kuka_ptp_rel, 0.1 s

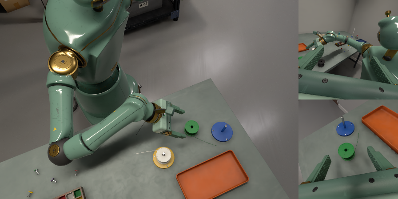R joints 90 61 -58 123 -141 77 13, 626 -219 100, 69 31 -65, 43 -90 2, 86. L joints 82 44 -10 122 -69 80 -33, 405 131 354, -12 -99 -8, -99 11 5, 110. Torso joints 125. Camera 690 -535 908, -24 39 -89, 89 45 -4

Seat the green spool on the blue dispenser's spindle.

R: PTP_REL {A1 -0.64, A2 -0.61, A3 -0.31, A4 -0.61, A5 -0.34, A6 -0.74, A7 -0.09}
